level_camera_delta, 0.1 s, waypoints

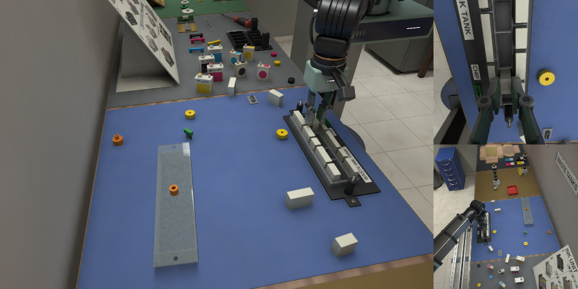R 218 423 565, 0 100 0, -99 0 -17, 15. Base. Camera 480, -2 66 75, 100 2 0

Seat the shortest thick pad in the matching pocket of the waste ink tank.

R500503500500500500511 B499500500
